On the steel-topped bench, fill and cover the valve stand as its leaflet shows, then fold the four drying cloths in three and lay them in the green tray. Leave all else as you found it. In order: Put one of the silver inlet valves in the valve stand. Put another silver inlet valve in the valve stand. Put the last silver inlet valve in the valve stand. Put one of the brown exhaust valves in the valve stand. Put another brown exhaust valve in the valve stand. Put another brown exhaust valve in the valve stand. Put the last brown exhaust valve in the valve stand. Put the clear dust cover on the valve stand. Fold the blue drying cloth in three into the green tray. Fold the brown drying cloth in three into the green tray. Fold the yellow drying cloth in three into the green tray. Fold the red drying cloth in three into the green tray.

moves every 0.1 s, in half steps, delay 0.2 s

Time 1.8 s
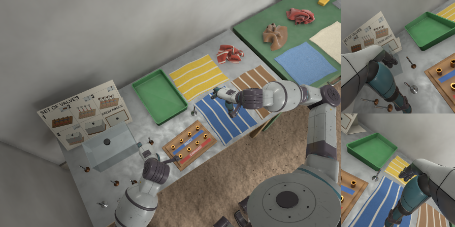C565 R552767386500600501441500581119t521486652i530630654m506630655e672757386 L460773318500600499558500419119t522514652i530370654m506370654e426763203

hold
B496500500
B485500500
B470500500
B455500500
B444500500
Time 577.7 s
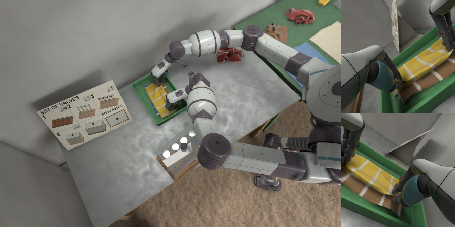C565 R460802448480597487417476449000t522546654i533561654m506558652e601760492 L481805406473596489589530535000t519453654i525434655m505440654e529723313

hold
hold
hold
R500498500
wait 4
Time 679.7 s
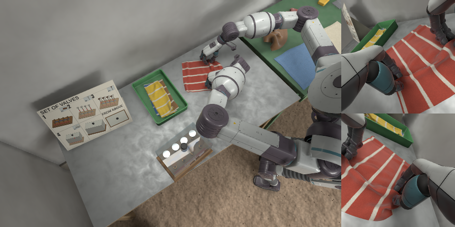C565 R544809492500600500401500483009t521542653i530572654m506571654e681755519 L549811445500600500600500496005t521456654i530430655m506429655e529722345

Rt500505500i500495500m500495500 L497508500t500494500i500507499m500505500
Rt500506500i500495500m500495500 Lt500498499m500506499
Rt500506500i500495500m500495500 Li500505498m500506499
R500510503t500502499i500494499 L499508501t501484495i499512496m500504498
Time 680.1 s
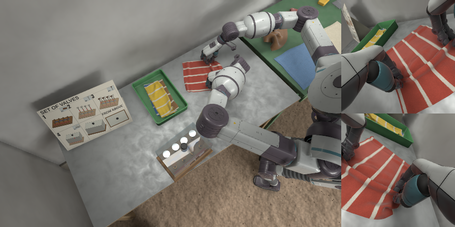C565 R544809492500600500401500483000t521546654i530567655m506566655e681754519 L549811445499600500600501496000t521453655i530434656m506434655e529721345

R500510503t501515496i500490497m501495498 Lt502472491i499518493m501506496
Rt502527490i499483493m501491495 Lt504464486i498523490m501508495
Rt504536485i498478490m501488494 Lm501508495
Rm501488494
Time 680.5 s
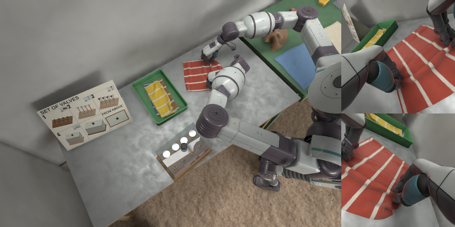C565 R544809492500600500402500483000t521545655i530565655m506563655e681754519 L549811445500600500600500496000t522452654i532436655m506437654e529722345

hold
Ri496481491
R500508500
hold
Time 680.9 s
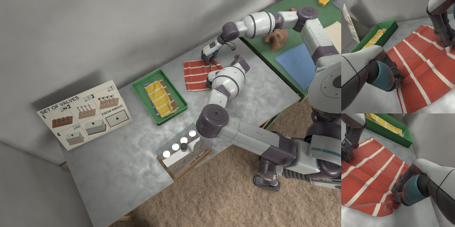C565 R544809492500600500401500483000t520548654i533562655m506563655e681755519 L549811445499600500600500496000t522452654i531436655m506437654e529722345

hold
Rt506533486
R501510501
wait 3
L500508503
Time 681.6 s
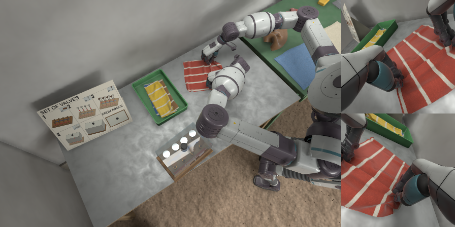C565 R544809492499600500401499483000t519548654i530563655m506563655e681755519 L549811445499600500600501496000t522452654i531436655m506437654e529722345

R500508500
hold
R500510500 L499506501
hold
hold
L499508501
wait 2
R499504501 L499504501
R500500500 L499498501
R500492500 L499490501501500501500
R500484500 L499482501503500500500
R501474499 L499474501504500501500
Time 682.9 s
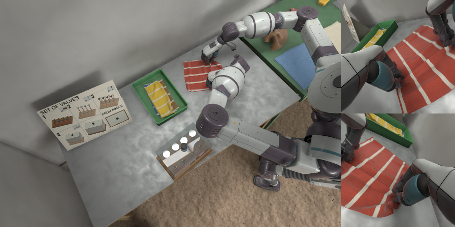C565 R544809492500600500401500483000t519548654i530563655m506563655e681754519 L549811445500600500600500496000t522452654i531436655m506437654e529721345

R500468497 L500470500504502501500
R500466497 L501468501504502501500
R499468499499500501500 L501470501e500480489
R499474499 L500474503503500500500e500484492
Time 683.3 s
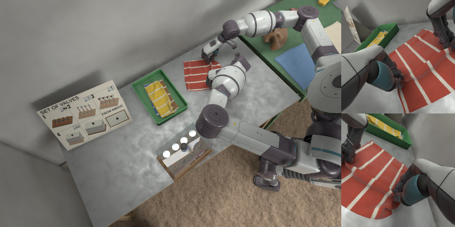C565 R544804492500600500401500483000t519548654i530563655m506563655e681753519 L548806445499600503600501495000t522452654i531436655m506437654e529719343

R500482500 L500480500e501488496
R500488500 L500490500e501492499
hold
hold
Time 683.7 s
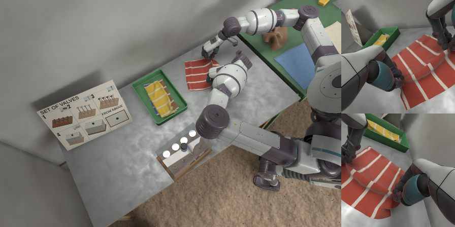C565 R544799492499600499401499483000t519548654i530563655m506563655e681752519 L548800446498600504600502495000t522452654i531436655m506437654e529716342

hold
hold
hold
hold
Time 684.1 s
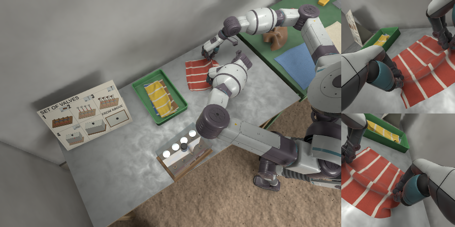C565 R544799492499600499401499483000t519548654i530563655m506563655e681752519 L548801446499600504600502495000t522452654i531436655m506437654e529716342

L500500500
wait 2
R499496499 L500496500
R496492499500498500500 L497490500501500501500
R496484499 L496484499
R493480499500498503500 L494480497501498501500
R492472497 L494472497503498503500
R489466497500498503500 L493466499503498503500
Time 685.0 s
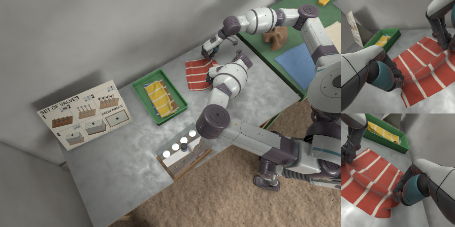C565 R544797491499600499402499482000t519548654i530563655m506563655e681752519 L548799446498600505600502495000t522452654i531436655m506437654e529715341

R486458497500498503500 L492460497504498504500e503476489
R483454494499498504500 L490456496504496504500e503472486
R480456494499496504500 L489454494504496504500e504472487
R479456493500496503500 L487454496501496504500e503474486
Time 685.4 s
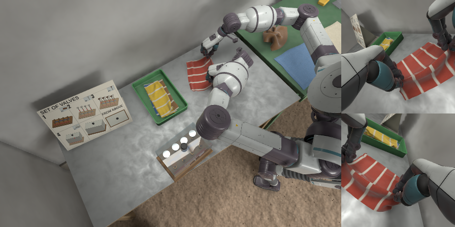C565 R541789491496600499402496481000t519548654i530563655m506563655e678750519 L546792445495600507600505497000t522452654i531436655m506437654e529711339

R475458494500496503500e476486499 L484458496501496504500e504476487
R473460493499494504500e475486500 L483460494503496506500e501478487
R469460492500494506500 L480460492503494506500e503478486
R467462490499494504500 L480464492503494506500e503480486
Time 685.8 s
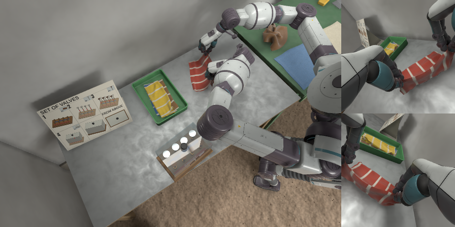C565 R537781489494600499403494478000t519548654i530563655m506563655e673748519 L543783444492599509600508500000t522452654i531436655m506437654e530706336

R467464490499494504500 L479464493503494506500e503480486
R466464492499494504500 L479464493503494506500e503480486
R467464490499494507500 L480462492501494504500e503480486
R467462490499494507500 L480464492501494504500e503482486
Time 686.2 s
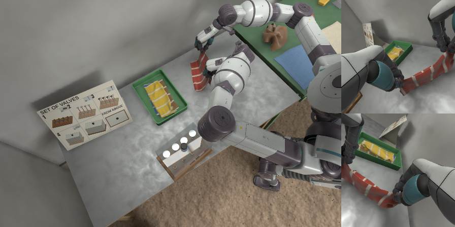C565 R530773487491600497404491474000t519548654i530563655m506563655e667747518 L539775443488599511599511504000t522452654i531436655m506437654e531702333

R467464490499492504500 L480464492503494506500e503482486
R467466490499492504500 L479464493503494506500e503484486
R465464487499492504500 L477464492503494506500e506480489
R466466489499494504500 L479468490501494504500
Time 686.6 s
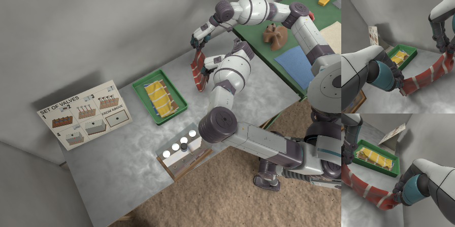C565 R523766485488599496406487469000t519548654i530563655m506563655e660745517 L535767441484598512599515509000t522452654i531436655m506437654e531698330

R465464487499492504500 L480464492503494506500
R466468486499492504500 L479466490503494506500
R465468485499492504500 L479466490501492507500
R465466485499494504500 L479468490501492507500
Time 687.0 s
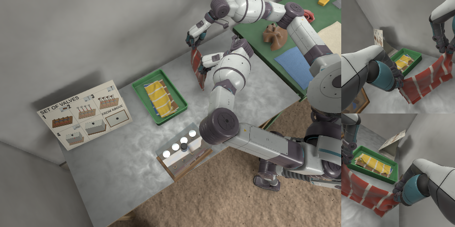C565 R516759483485599494408484464000t519548654i530563655m506563655e652744515 L530760439481597513598518513000t522452654i531436655m506437654e532695328

R466468489499494504500 L480468492501492504500e507480493
R470472487499494504500 L483472492501494504500
R476478490500494503500 L484474493501494504500
R479480490500494503500 L486480494501496504500
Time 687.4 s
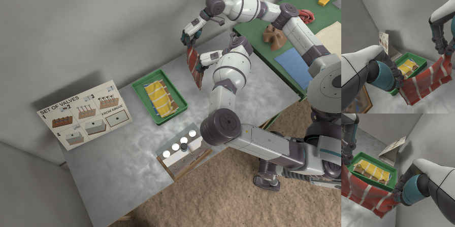C565 R509752480483598492410481460000t519548654i530563655m506563655e644742513 L526754437477596513596521518000t522452654i531436655m506437654e533691326

R482482493500496503500 L487482496501496504500
R483486494 L490486496
R487488496499498501500 L494490497501498501500
R492490497 L496492499501498501500
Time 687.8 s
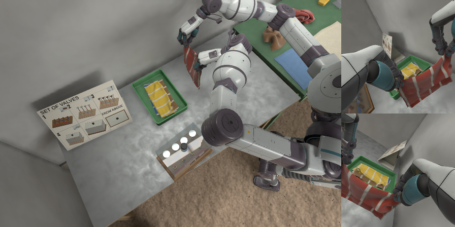C565 R505748478482598491412480457000t519548654i530563655m506563655e640741511 L523750436473596513595523521000t522452654i531436655m506437654e534690325

L499496499
L500498500
hold
hold
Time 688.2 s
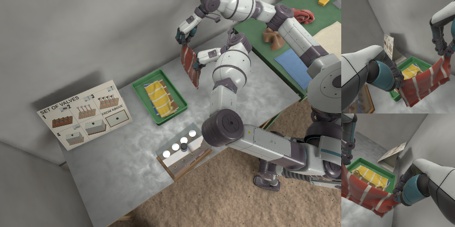C565 R504746478481598491413479456000t519548654i530563655m506563655e638741511 L522748436473595513594524522000t522452654i531436655m506437654e534690325

hold
hold
R500500500500498500500
hold
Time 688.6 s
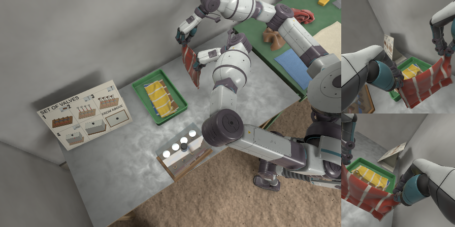C565 R504746477481598491413479456000t519548654i530563655m506563655e638741511 L522748436473595513594524522000t522452654i531436655m506437654e534690325

hold
hold
hold
hold
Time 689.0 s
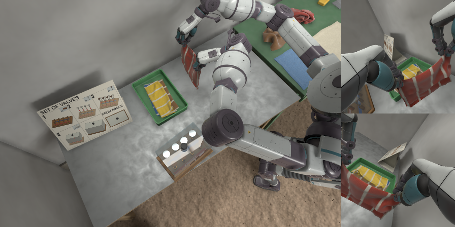C565 R504746478481598491413479456000t519548654i530563655m506563655e638741510 L522748436473595513594524522000t522452654i531436655m506437654e534690325

hold
hold
hold
hold
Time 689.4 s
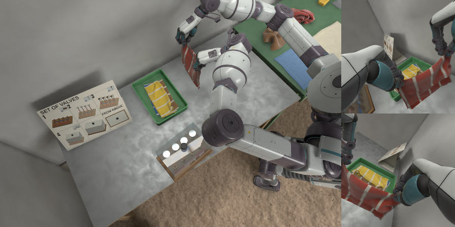C565 R504746478481598491413479456000t519548654i530563655m506563655e638741510 L522748436473595513594524522000t522452654i531436655m506437654e534690325

hold
hold
hold
hold
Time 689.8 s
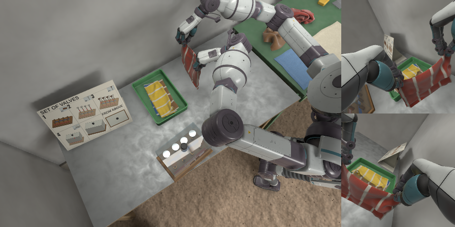C565 R504746477481598491413479456000t519548654i530563655m506563655e638741510 L522748436473595513594524522000t522452654i531436655m506437654e534690325

hold
hold
hold
R496498499 L497498497
R493498496 L493496496500498500500
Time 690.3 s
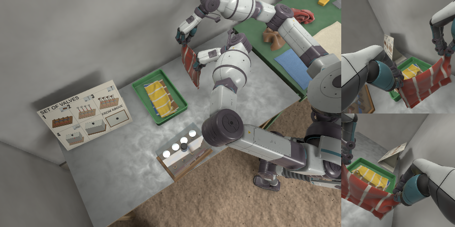C565 R504746477481598491413479456000t519548654i530563655m506563655e638741510 L522748436473595513594524522000t522452654i531436655m506437654e534690325

R487496490 L490496493
R483494489 L486494492499498501500
R479492487501498501500e480490492 L483492489499498501500
R477490486e479488490 L480490486e501492484
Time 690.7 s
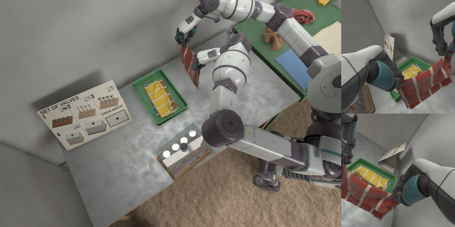C565 R502746476481598490413479455000t519548654i530563655m506563655e636741509 L521748435473595513594524523000t522452654i531436655m506437654e534690324

R475490483499498501500e476492490 L479492484499498501500e500492483
R473490482499498501500 L477490483500496503500e501492484
R473492485 L476492484
R473490482 L476490484
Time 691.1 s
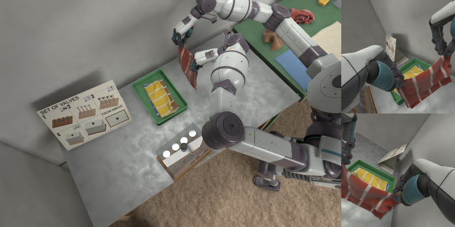C565 R497744473481598490414478454000t519548654i530563655m506563655e631739507 L517746432471595512594525524000t522452654i531436655m506437654e534688321

R473490482499498501500 L476490484499498501500
R473490482 L477490483499496501500
R475492483500498503500 L477492486499496501500
R476494484501498501500 L477494486500496503500
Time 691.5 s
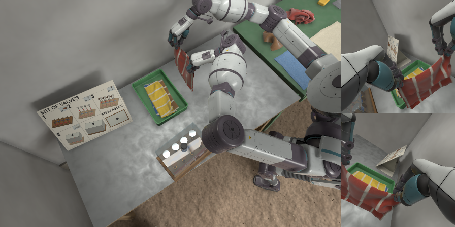C565 R492742470481597489414478453000t519548654i530563655m506563655e625738504 L512744429470595511593526526000t522452654i531436655m506437654e533688317

R475496483 L479496484
R473498482 L477498483499498501500
R473502479499498501500 L476500482499498501500e501494484
R474502480 L476502482499496501500e500496486
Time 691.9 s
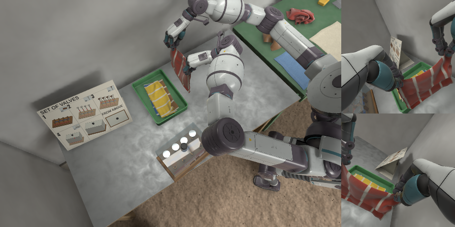C565 R486741466480597489415478452000t519548654i530563655m506563655e620737501 L508743426469595510592527528000t522452654i531436655m506437654e533689314

R476504482 L479502482
R474500480 L480502483
R474504480500498503500 L477502483499498501500
R473502482e480496486 L476502482499496501500
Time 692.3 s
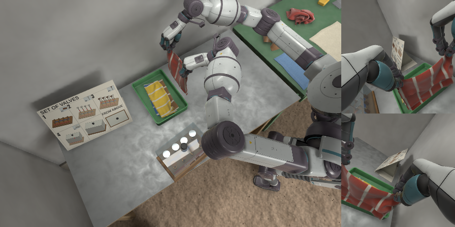C565 R481741462480597488416477452000t519548654i530563655m506563655e615737498 L503743422468594508591528529000t522452654i531436655m506437654e532689311

R473504482e479494484 L476502482
R474502480e477494483 L477502483499496501500
R476506479e477502483 L479506484
R480512483e482502487 L480514486
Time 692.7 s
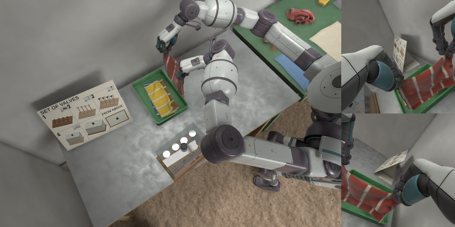C565 R476742459479597488416476451000t519548654i530563655m506563655e610736494 L498744418468594507591529531000t522452654i531436655m506437654e532690308

R482520490e487508490 L483520489499498499500
R484524490e490510493 L484524490
R486528492e492512494 L486526492
R489530492 L486530492497500500500
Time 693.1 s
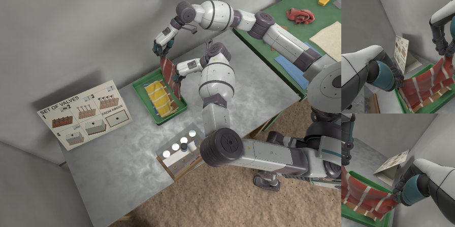C565 R472744455479597488416476451000t519548654i530563655m506563655e607738492 L495746416468595506590529532000t522452654i531436655m506437654e531692307

R490528493 L489528494e496508499
R492530494 L492530494e497506500
R493530496 L494528497
R494532494500498500500 L493532496499498499500
